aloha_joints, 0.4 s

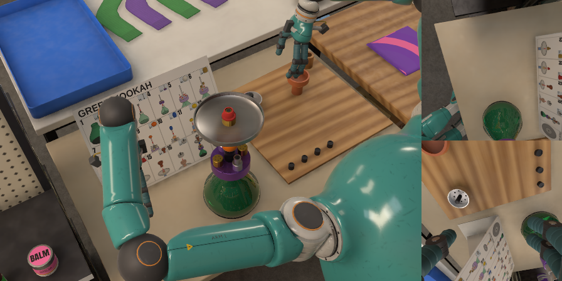R joints 139 77 -87 103 -62 79 78, 518 -151 277, 10 27 -96, -93 38 1, 85, tips 0 -52 145, 12 51 147, -12 50 147. L joints 128 103 -78 103 -71 104 10, 453 403 273, 0 0 -100, 93 -36 0, 126, tips 0 102 126, 12 -100 130, -12 -103 128. Torso joints 348. Base. Camera -228 661 1231, 53 -37 -76, -63 -78 -5
[2.242, 1.796, -1.363, 1.799, -1.231, 1.807, 0.175, 1.00, 0.000, 0.102, 0.126, 0.012, -0.100, 0.130, -0.012, -0.103, 0.128, 2.418, 1.350, -1.511, 1.798, -1.085, 1.377, 1.360, 0.68, 0.000, -0.052, 0.145, 0.012, 0.051, 0.147, -0.012, 0.050, 0.147, 0.348, 0.000, 0.000, 0.000]

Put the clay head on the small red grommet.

[2.241, 1.795, -1.364, 1.799, -1.231, 1.807, 0.175, 1.00, 0.000, 0.102, 0.125, 0.012, -0.102, 0.129, -0.012, -0.103, 0.128, 2.257, 1.487, -1.567, 1.766, -1.108, 1.220, 1.114, 0.68, 0.000, -0.052, 0.145, 0.012, 0.051, 0.147, -0.012, 0.051, 0.147, 0.348, 0.000, 0.000, 0.000]
